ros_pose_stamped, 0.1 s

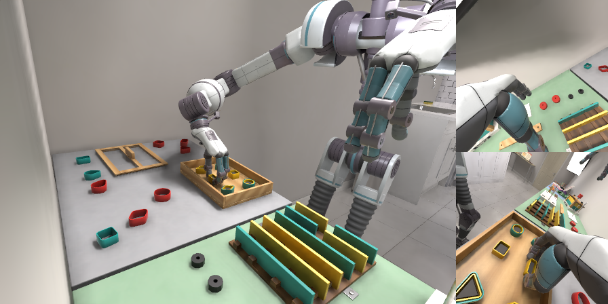R 510 -226 37, 0 -2 -100, 4 100 -1, 35, tips 22 29 153, 34 84 155, 9 84 155. L 598 280 333, 0 0 -100, -100 0 0, 119, tips 22 14 152, 30 -130 154, 6 -130 154. Base. Camera 991 404 416, -61 -72 -34, -78 63 7
right_pose: {position: {x: 0.5097, y: -0.2263, z: 0.0373}, orientation: {x: 0.020, y: 1.000, z: -0.008, w: 0.000}}
right_gripper: {position: 0.0347}
right_thumb: {thumb_x: 0.0218, thumb_y: 0.0291, thumb_z: 0.1533}
right_index: {index_x: 0.0342, index_y: 0.0839, index_z: 0.1547}
right_middle: {middle_x: 0.0092, middle_y: 0.0845, middle_z: 0.1548}
left_pose: {position: {x: 0.5978, y: 0.2795, z: 0.3326}, orientation: {x: 0.707, y: -0.707, z: 0.000, w: 0.000}}
left_gripper: {position: 0.1190}
left_thumb: {thumb_x: 0.0215, thumb_y: 0.0136, thumb_z: 0.1519}
left_index: {index_x: 0.0299, index_y: -0.1296, index_z: 0.1536}
left_middle: {middle_x: 0.0058, middle_y: -0.1301, middle_z: 0.1545}
base: {forward: 0.0000, left: 0.0000, turn_left: 0.000}

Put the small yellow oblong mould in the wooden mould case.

right_pose: {position: {x: 0.5097, y: -0.2264, z: 0.0371}, orientation: {x: 0.020, y: 1.000, z: -0.008, w: 0.000}}
right_gripper: {position: 0.0207}
right_thumb: {thumb_x: 0.0218, thumb_y: 0.0311, thumb_z: 0.1532}
right_index: {index_x: 0.0342, index_y: 0.0829, index_z: 0.1547}
right_middle: {middle_x: 0.0092, middle_y: 0.0835, middle_z: 0.1548}
